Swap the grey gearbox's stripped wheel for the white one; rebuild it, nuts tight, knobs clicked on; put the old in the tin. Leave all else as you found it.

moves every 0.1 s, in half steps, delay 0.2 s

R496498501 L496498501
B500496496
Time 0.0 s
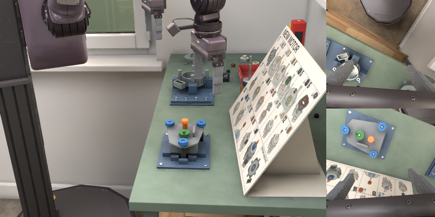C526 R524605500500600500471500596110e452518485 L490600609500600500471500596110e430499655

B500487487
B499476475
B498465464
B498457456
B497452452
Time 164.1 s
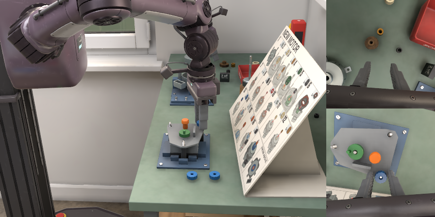C526 R520630493500600500473500596029e470535444 L546632632529596506522499403040e463549664

R498498501500386500500e499484509
R498498501500388500500
R497500499500386500500
R497498499500386500500
R497498499500386500500e503500503
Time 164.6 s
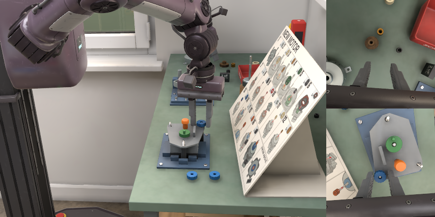C526 R519630493500600499402500520029e469530446 L546632632529596506522499403040e463549664

R497498499500386500500
R499500498500388500500e504504500
R499498498500388500500e504506500
R497500499500386500500e503502501
R497498499502386499500e503500501
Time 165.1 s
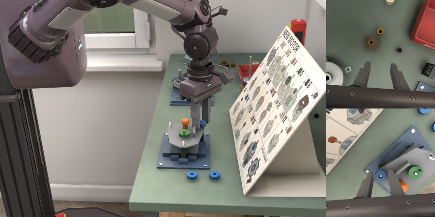C526 R520630493500600499438499422029e469528448 L545632632529596506522499403040e463549664

R497500499500386500500e504504500
R497500499500386500500e505506502
R498498501500386500500e504498505
R500498500500386500500e505502502
R497500499500386500500
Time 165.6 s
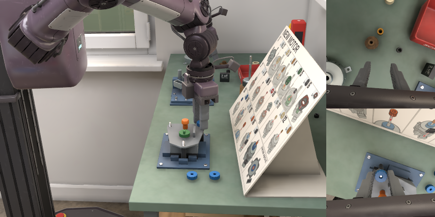C526 R519630493500600500541500409029e469528447 L546633632529596506522499403040e463549664

R497500499500386500500e503504501
R498498501500386500500e504504500
R497500499500388500500e505504502
R499498498500386500500e503500503
R497498499500394500471
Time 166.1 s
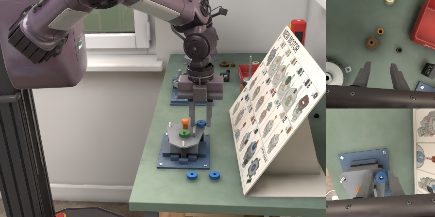C526 R519630493500600499600500496029e469528447 L546632632529596506522499403040e463549664

R498498501500436500500
R497500499500478500500
hold
R497498499
hold
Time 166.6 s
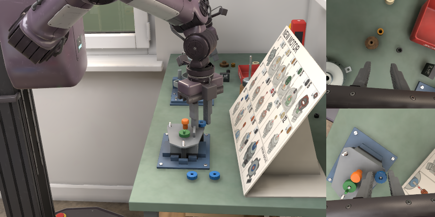C526 R520630493500600500584500555027e468526448 L546632632529596506522499403040e463549664

R497498499500508500500
R497498499500550500500e509516495
R497498499500594500500
R497498499500610500500
R497498499500614500500e507522491
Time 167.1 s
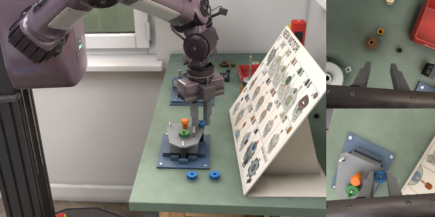C526 R520630493500600500595500530023e469528447 L546632632529596506522499403040e463549664

R497498499500614500500
R497498499500614500500
R497498499500614500500e508520493
R497498499500614500500e506508498
R497500499502614499500
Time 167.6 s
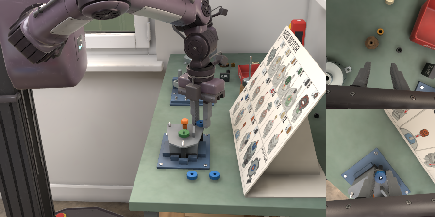C526 R520630493500600499571499429023e470533445 L546632632529596506522499403040e463549664

R496500500500614500500
R496498500500614500500e504498505
R496498500500616500500
R496498500500614500500e504500505
R497500499500614500500e503494508
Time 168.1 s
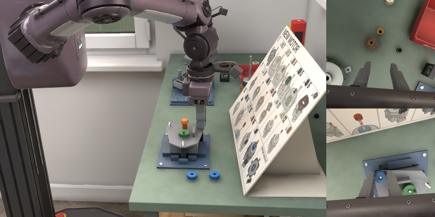C526 R520630493500600500469500405023e470534444 L546632632529596506522499403040e463549664

R497500499500614500500
R497498499500614500500e504500505
R497498499500614500500
R498498501500612500500
R498498501500602500500e505494507
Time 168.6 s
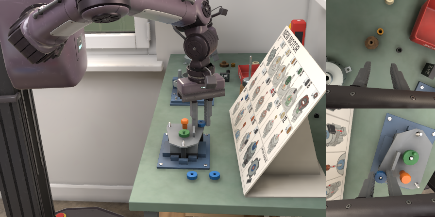C526 R520630493500600500401500485023e470534444 L546632632529596506522499403040e463549664

R498498501500592500500
R498498501500586500500
R498498501500586500500e503502503
R498498501502586499500e502496506
R496498501500586500500
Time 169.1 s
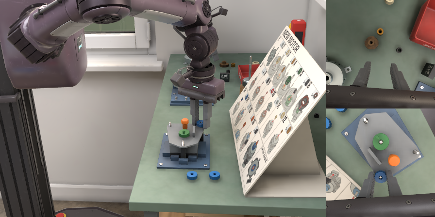C526 R520630493500600499428500569024e470534444 L546632632529596506522499403040e463549664

R496498500500586500500
R496500500500580500510
R496500500500550500505
hold
R498498501502504499500
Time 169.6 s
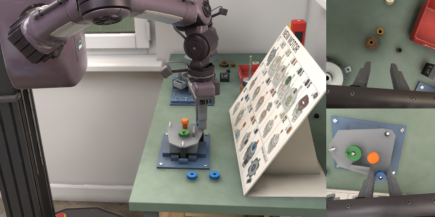C526 R520630493500600499495501600024e470535444 L546632632529596506522499403040e463549664

hold
hold
hold
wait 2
R497476499500494500500
R497454497500486500511e488464513
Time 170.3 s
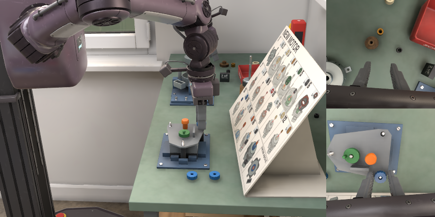C526 R520630493500600500498500600029e470535443 L546632632529596506522499403040e463549664

R499452485500468500500
R502462470500450500500
R502480448500430500500
R505494432500416500500
R507498425500410500500
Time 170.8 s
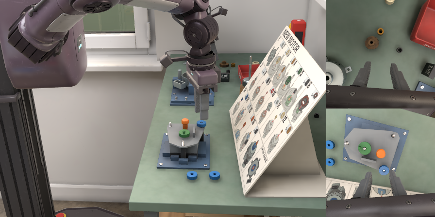C526 R520621490500600500475500597040e465529443 L545632632529595506522499403040e463549664

R506498423498410501500
R504498424497410499500e481498488
R505500426499408498500
R505506428500408500500
R505514432498410501500
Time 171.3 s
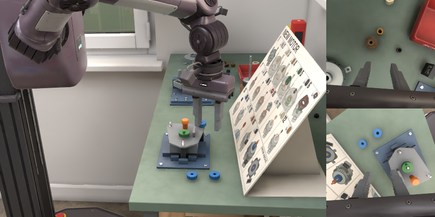C526 R522620470500600500411500545040e457527438 L546632632529596506522499403040e463549664

R504538447497416499500
R502558465499426498500
R498560482500450500500
R498546494500472500500
R498524501499486498500
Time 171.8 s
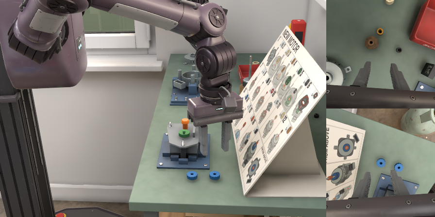C526 R524629454500600500406500466040e456528437 L546632632529596506522499403040e463549664

hold
hold
hold
R497518499500500500493
R497536499
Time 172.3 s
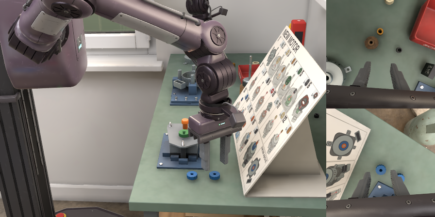C526 R523635453500600500412500453040e458530437 L545632632529595506522499403040e463549664

R497536499
R497526499
R498514501
R498504501500500500467
hold
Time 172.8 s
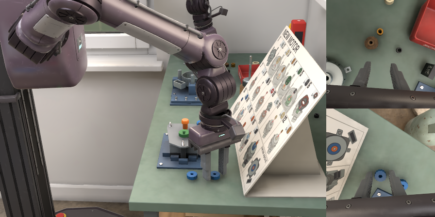C526 R523643453500600500412500453033e460533437 L546632632529596506522500403040e463549664

hold
hold
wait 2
R498474501500486500500
R498446501500468500500
R496422501500450500500
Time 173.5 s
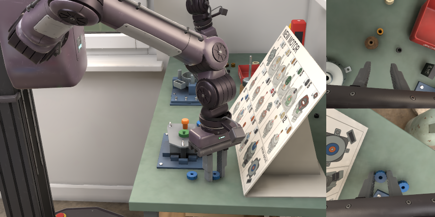C526 R523643453500600500412500452024e461533437 L546632632529596506522500403040e463549664

R494410507500436500500
R488422519500424500500e478470510
R481444530498414501500e485482506
R476470539499410503500e491488505
R472486545501410502500e495492504
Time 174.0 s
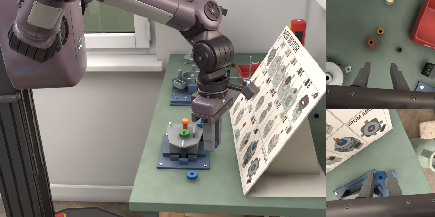C526 R522622456501600500454500411024e454523439 L545632632529596506523499403040e463549664

R471496549500410500500e497494503
R470496552500410500500e500500500
R469498550500410500500e501496504
R469500550501410502500e506498504
R470500552501408502500e508500504
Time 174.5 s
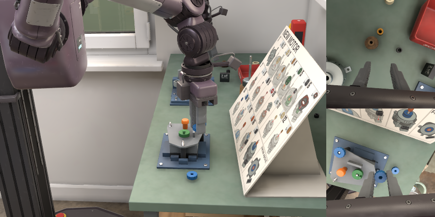C526 R514619469500600499539499408024e451521439 L546632632529596506522499403040e463549664

R469500550502410499500e505494509
R469498550502410499500e508500505
R469498550500410500500e514502508
R469500550501410502500e517506506
R471500549501410502500e519502510
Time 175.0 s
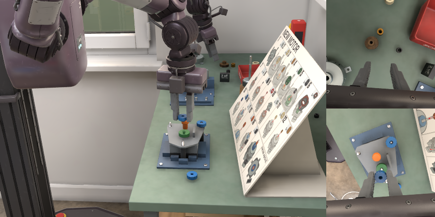C526 R506620483500600500596500472024e451520440 L545632632529596506522499403040e463549664

R474508544500412500500e521500511
R476514539500420500500e524508508
R484526525500438500500e526512507
R493534509502460499500
R496524501503480501500
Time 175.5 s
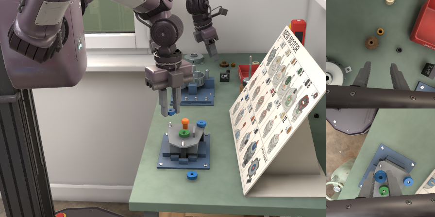C526 R500622495500600499586500550024e455521442 L545633632529596506522499403040e463549664

hold
hold
hold
R497500499499486498500
R499502498499472498500
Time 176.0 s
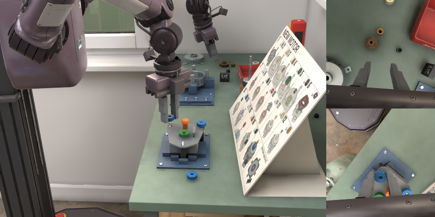C526 R499626496500600500579500562024e458522443 L546632632529596506522499403040e463549664

R500506500500474500500
R498508501500484500500
R497510499500492500500
R497510499
R497506499
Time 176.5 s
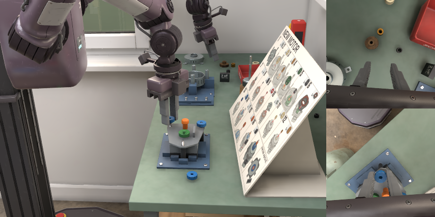C526 R499628496500600500566500575024e458522444 L546632632529596506522499403040e463549664

R497502499500508500500
R498500501500550500500
R497498499500594500500e507518491
R497498499500612500500
R497498499500616500500
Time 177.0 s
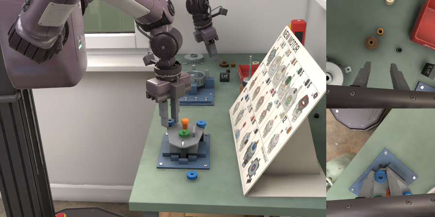C526 R499629496500600500584500555024e459523444 L546632632529596506522499403040e463549664

R498498501499616498500e508516493
R498500501499616498500
R497498499500614500500
R497498499500614500500e508516493
R498500501499616498500
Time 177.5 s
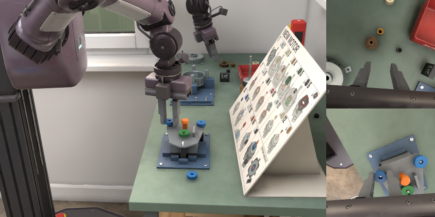C526 R499629496500600500586500449024e460527441 L546632632529596506522499403040e463549664

R500500500499616498500
R500498500500616500500e507516495
R498498501500616500500
R497500499500616500500
R498500501500616500500
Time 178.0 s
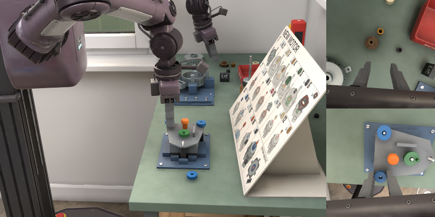C526 R499629496500600500493500400024e461531438 L545633632529596506522499403040e463549664

R498498501500616500500e505494507
R498498501500616500500
R498498501500616500500
R498498501500614500500
R498498501500616500500e502496506
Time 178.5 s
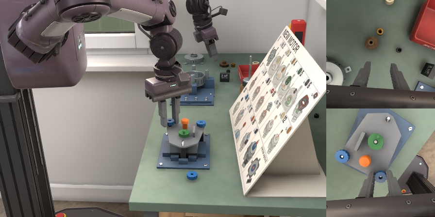C526 R499629496500600500407500463024e462532438 L546632632529596506522499403040e463549664

R498498501500616500500
R498498501500616500500
R498498501500616500500
R498500501500616500500e504494505
R498500501500608500510
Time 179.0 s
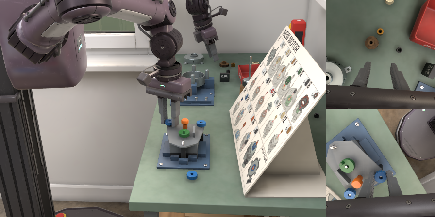C526 R499630496500600500426500567024e462533438 L546632632529596506522499403040e463549664

R498498501500566500506
R498498501500522500500
hold
R497500499
hold
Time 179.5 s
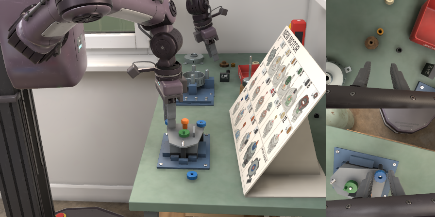C526 R499629496500600499480500598034e462532438 L546632632529596506522499403040e463549664

hold
hold
R497498499500450500500
R497498499500402500500
R498498501500386500500
R498500501500384500500e501490508
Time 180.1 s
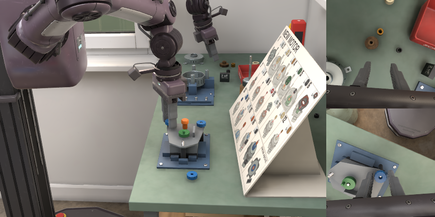C526 R499630496500600499455500589030e462532438 L546632632529596506522499403040e463549664

R499498498500384500500
R499498498500384500500
R497498499500384500500
R496500500500384500500e501490508
R497500499500386500500
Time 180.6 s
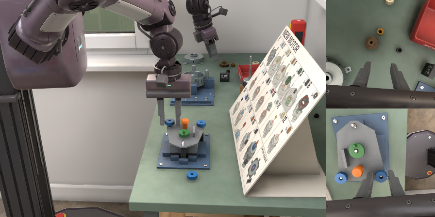C526 R499629496500600500400500499030e461528441 L546632632529596506522499403040e463549664

R499500498500386500500
R498498501500384500500e506504500
R498498501500384500500
R499500498500384500500e501496504
R497498499500384500500e503506497
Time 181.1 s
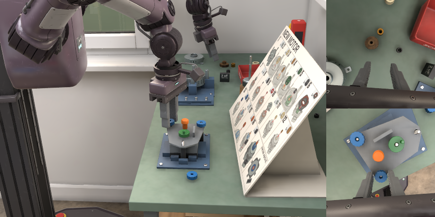C526 R499629496500600500457499410030e460525442 L546632632529596506522499403040e463549664

R497498499500384500500
R497500499500384500500e502494506
R497500499500384500500e503502501
R498498501500384500500e505508496
R498498501500386500500
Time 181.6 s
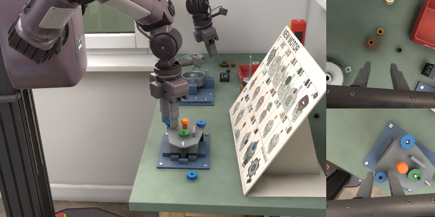C526 R499630496500600499563499422030e460525442 L546632632529596506522499403040e463549664

R497500499500386500500e502496506
R497500499500384500500e503508497
R497498499501384502500
R499498498500384500500e502490510
R499498498500392500470
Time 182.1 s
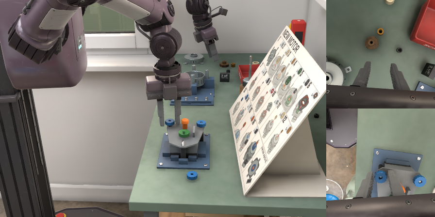C526 R499630496500600500598500522030e460526442 L546632632529596506522499403040e463549664

R498500501500434500500
R498500501500478500500
hold
R498498501500508500500
R498498501500550500500
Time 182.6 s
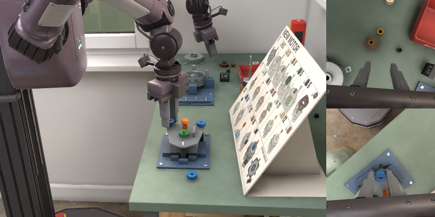C526 R499630496500600500566500575024e460523444 L546632632529596506522499403040e463549664

R498498501500594500500e507518489
R497498499500612500500
R497500499502616499500
R498500501499616498500e509518490
R498498501500616500500
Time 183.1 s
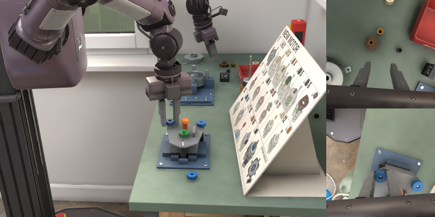C526 R499630496500600500599500514024e460526442 L546632632529596506522499403040e463549664

R498498501500616500500
R498500501500616500500
R498500501500616500500e506516493
R497500499500616500500
R497498499500616500500
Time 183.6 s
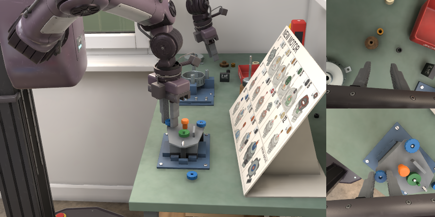C526 R499630496500600500556500417024e461529439 L546632632529596506522499403040e463549664

R498498501500616500500e508514497
R498500501500616500500
R498500501500616500500e504494505
R498498501500616500500
R498498501500616500500
